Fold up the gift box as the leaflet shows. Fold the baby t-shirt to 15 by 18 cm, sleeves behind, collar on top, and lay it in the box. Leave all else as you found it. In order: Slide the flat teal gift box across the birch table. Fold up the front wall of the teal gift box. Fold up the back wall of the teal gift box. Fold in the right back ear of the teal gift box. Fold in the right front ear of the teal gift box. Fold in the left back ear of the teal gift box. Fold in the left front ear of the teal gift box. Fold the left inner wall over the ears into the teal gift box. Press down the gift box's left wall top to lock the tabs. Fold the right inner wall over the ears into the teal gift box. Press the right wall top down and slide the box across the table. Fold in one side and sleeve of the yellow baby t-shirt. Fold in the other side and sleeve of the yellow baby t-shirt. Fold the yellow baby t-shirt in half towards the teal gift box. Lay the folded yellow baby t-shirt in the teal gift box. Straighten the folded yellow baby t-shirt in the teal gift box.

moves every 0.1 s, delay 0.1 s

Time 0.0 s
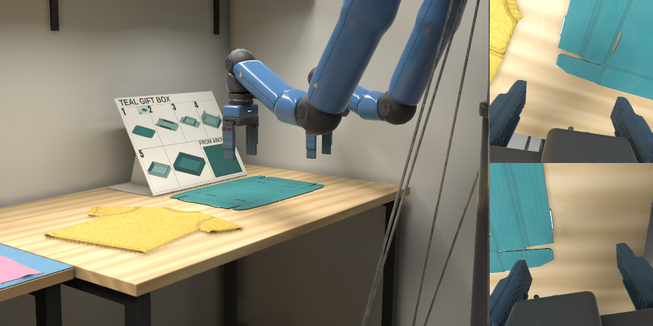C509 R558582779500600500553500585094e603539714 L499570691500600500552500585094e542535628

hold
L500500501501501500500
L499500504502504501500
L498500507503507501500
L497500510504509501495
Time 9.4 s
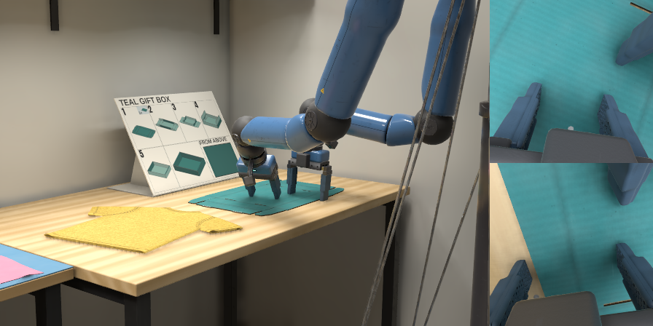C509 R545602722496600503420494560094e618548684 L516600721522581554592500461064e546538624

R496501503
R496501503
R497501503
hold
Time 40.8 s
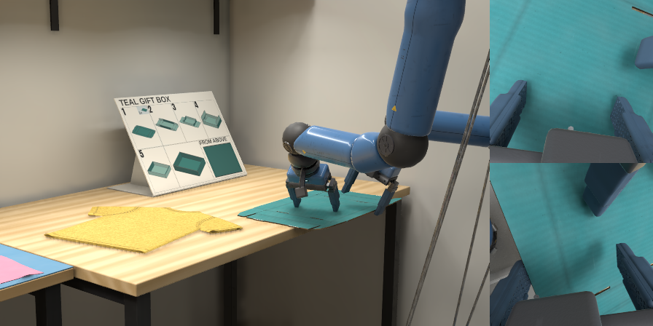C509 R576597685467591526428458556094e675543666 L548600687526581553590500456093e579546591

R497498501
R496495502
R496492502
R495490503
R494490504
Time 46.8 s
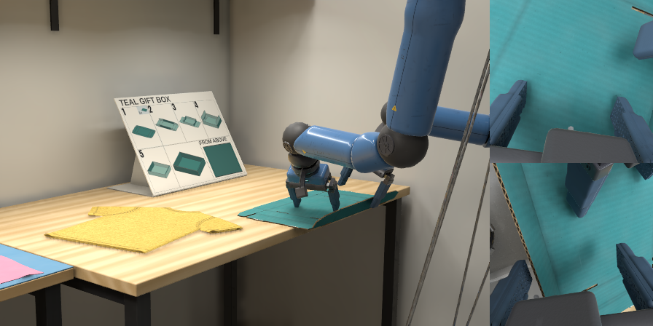C509 R573593687466591526429458556094e672544666 L548600687526581553590500456093e579546591

L500500499499500501500
L497497501499500501500
L494496504
L492497506
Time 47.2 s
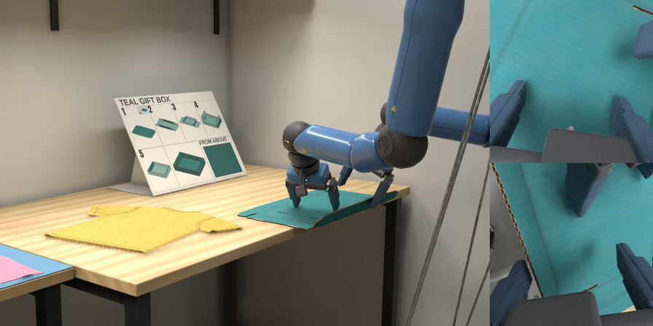C509 R573593687467591526429458556094e672544666 L548600687525582552590500456094e579546591

L491501507
L492504505
L496506503
R500500500 L499507501
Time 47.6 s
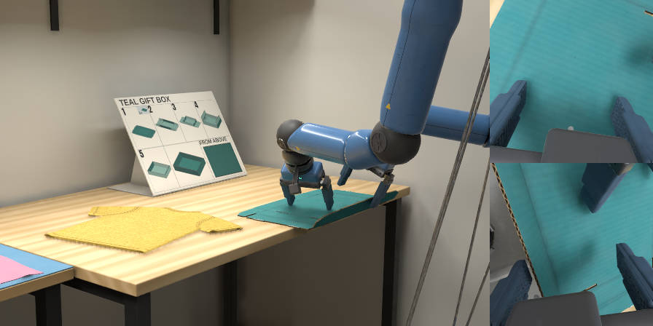C509 R573593687467591526429458556094e672544666 L544600690525582551590500456094e576545595

L500509499
L500510499
hold
hold
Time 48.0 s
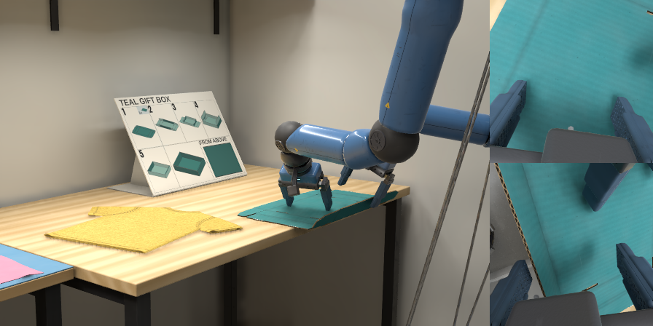C509 R574593687466591526429458556094e672544666 L544600690526581552590500456094e575545596

R496497503
R494494505
R492493507
R490494508
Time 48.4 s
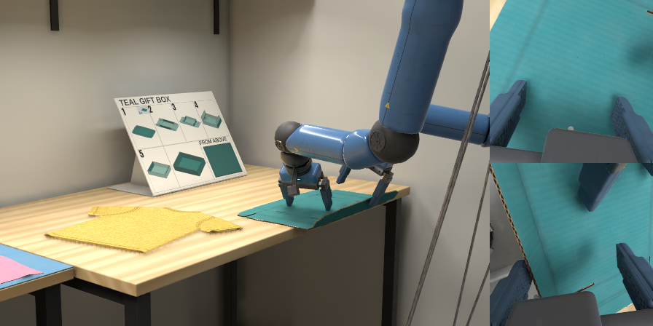C509 R572591688466591526429458556094e671544666 L544600690526581552590500456094e575545595

R490496508500500499500
R489498508499500499500
R489500509499500498500
R488502509499500498500
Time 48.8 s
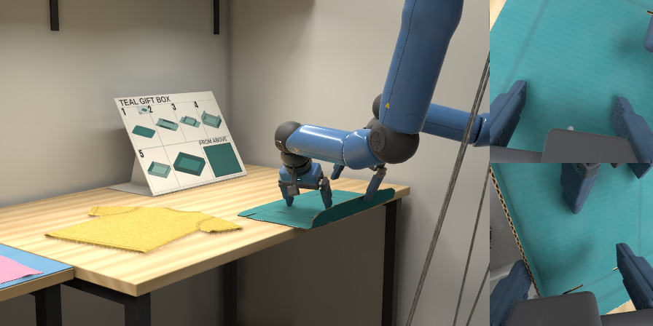C509 R569590690468591525428459556094e666546665 L544600690526581552590500456094e575545595

R489504508499500499500
R489505508499500499500
R490507507499500499500
R491508507499500499500
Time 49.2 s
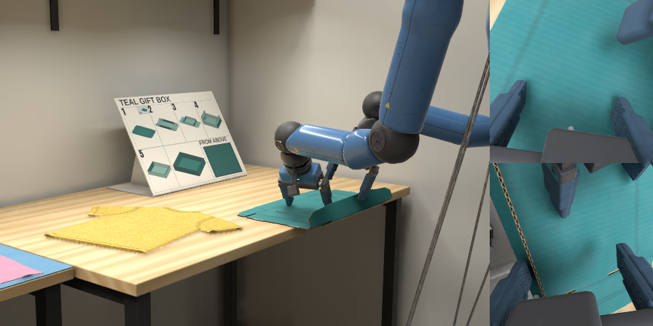C509 R565591693471593523426463557094e660547665 L544600690525581552590500456094e575545596

L501510499
R496504503
hold
hold
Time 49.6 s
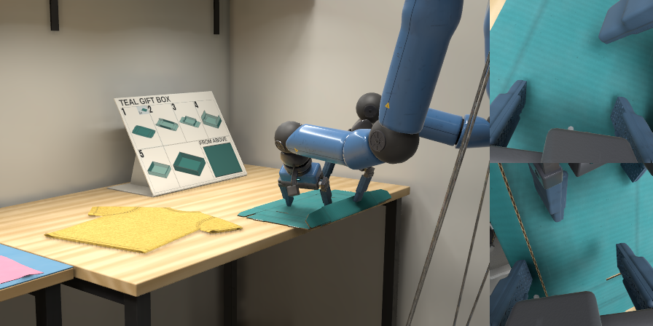C509 R564592695472594521426465557094e657547666 L544600690525581552590500456094e575545596

R496505503500500500500
R495507503499500500500
R495508503
R495508504
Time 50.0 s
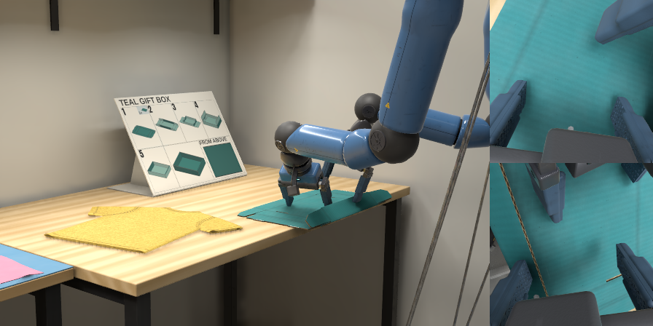C509 R563593695473594520425466557094e656547666 L544600690525581552590500456094e575545596

hold
R496507503
hold
hold
